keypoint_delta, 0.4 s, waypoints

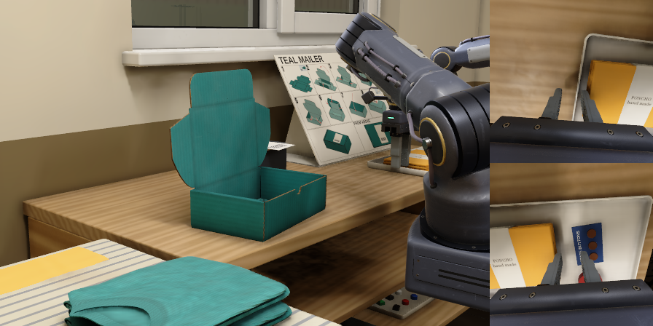R 507 293 1627, 1 100 1, 65 -1 76, 30. L 360 296 1456, -1 100 -2, 65 2 76, 31. Base. Camera 326, 0 20 98, 100 -1 0

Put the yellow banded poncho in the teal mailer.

R498445498495500494500501502 L502444501504500505499501498 B500500500
